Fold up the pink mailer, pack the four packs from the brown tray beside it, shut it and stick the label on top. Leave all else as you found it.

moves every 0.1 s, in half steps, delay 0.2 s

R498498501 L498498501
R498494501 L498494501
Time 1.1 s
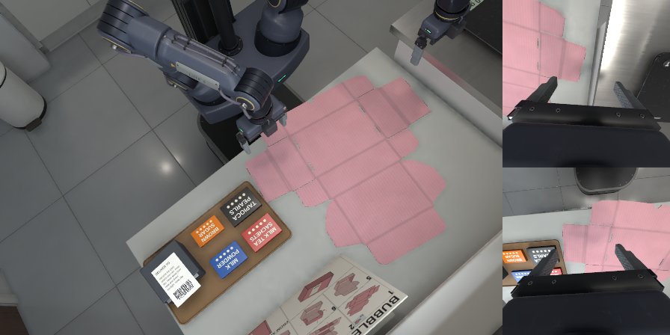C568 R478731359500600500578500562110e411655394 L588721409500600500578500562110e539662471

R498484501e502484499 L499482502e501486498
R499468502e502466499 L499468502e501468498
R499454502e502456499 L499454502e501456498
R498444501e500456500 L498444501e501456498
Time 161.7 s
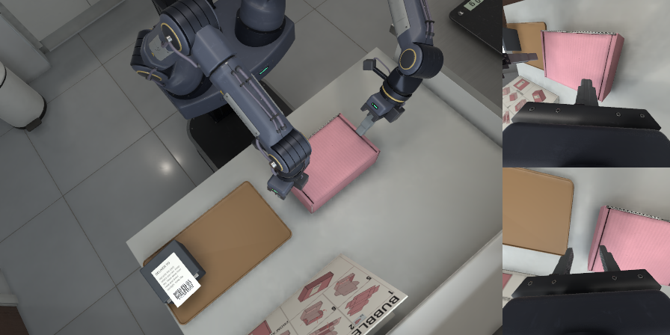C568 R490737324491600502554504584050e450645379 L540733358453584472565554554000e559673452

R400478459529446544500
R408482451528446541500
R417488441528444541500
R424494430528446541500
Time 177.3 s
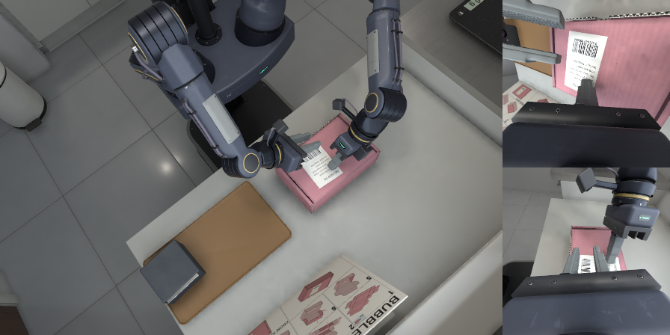C568 R510729352568560543562485423019e439640374 L521744340453584473565554553000e552680433

R516566459482506547500
R510560474490504526500
R503538490495502509500
R498516499
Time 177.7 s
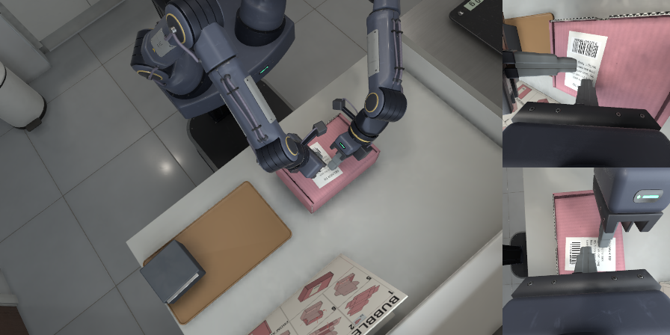C568 R513740344538588528561499421000e455646383 L521744340452584473565554553000e552680433

R498510501
R491508510 L500504500
R484510520 L501504498
R477510529 L504504495
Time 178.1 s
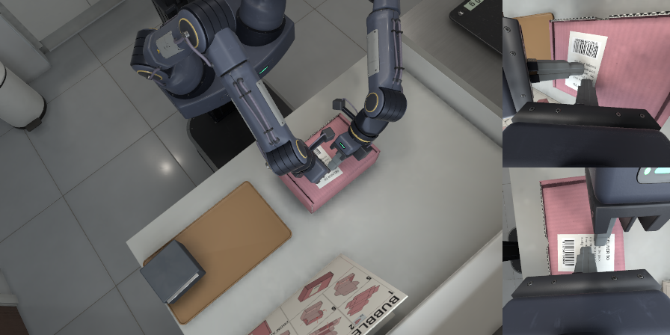C568 R514744343535590526561500420000e458649383 L521744340453584473565554553000e552680433

R474510532 L507504491
R475510530 L509506490
R477510531 L509506490
R476510533 L510506488
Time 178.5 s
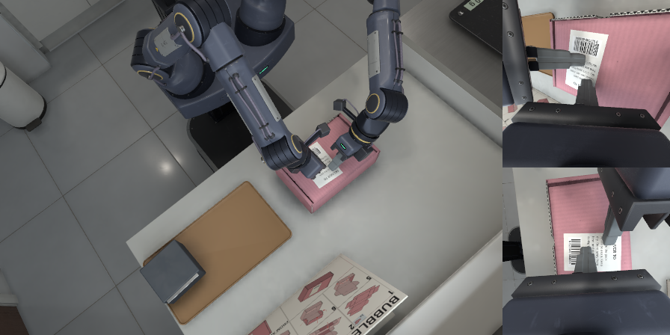C568 R511744346535590526560499420000e456646385 L521744339452584473565554553000e552681432

R476510533 L510506488
R482510526 L509506490
hold
hold
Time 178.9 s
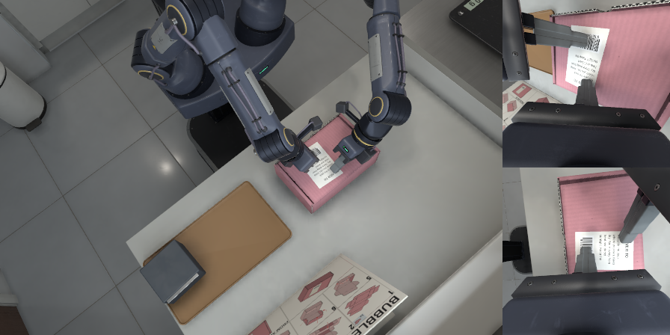C568 R507744350536590525560498420000e453643387 L522744337452583474565554553000e551682430

R495508509
hold
hold
R496490507 L503488497
R491474504501498502540 L508470502499500498540
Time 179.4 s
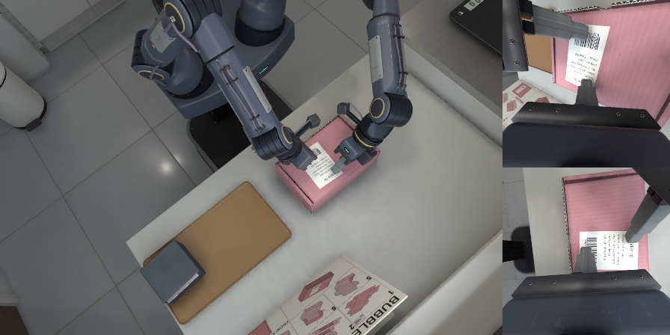C568 R507744352535590525560499420000e453642388 L523744337452583474565554553000e551682430

R472458482500500500540 L525460530499500498540e514480531
R450456458500500500540 L542458562501500498540e528478560
R439456445502500501540 L557460577500500500540e531476573
R436458440502500501540 L560462580500500500540
